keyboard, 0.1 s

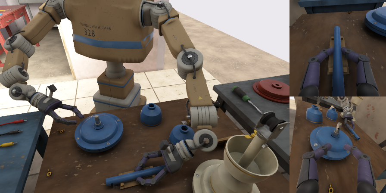R -264 457 453, 90 33 -28, -18 -31 -93, 33, tips 0 -25 146, 0 24 147. L -13 521 268, -86 47 -21, -24 0 97, 15, tips 0 15 145, 0 -16 146. Base. Camera 1263, 0 61 80, 100 -1 0

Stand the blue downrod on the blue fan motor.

L> r4 x14 index 0 1 1
